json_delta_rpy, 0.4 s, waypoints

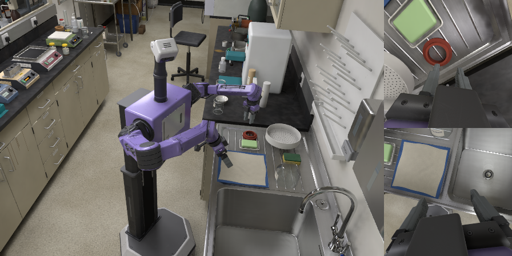R 424 3 231, 34 37 -87, 74 -68 0, 94. L 328 547 108, -1 0 -100, -94 35 1, 36. Base. Camera 866 -1101 1233, -41 71 -58, 85 52 4

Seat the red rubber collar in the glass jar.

{"right": {"position": {"x": -2.1, "y": 34.1, "z": -7.0}, "rotation": {"roll": 10.0, "pitch": 7.5, "yaw": -1.5}, "grip": 0.92}, "left": {"position": {"x": -2.1, "y": -0.7, "z": -65.7}, "rotation": {"roll": 0.0, "pitch": 0.1, "yaw": 0.0}}}
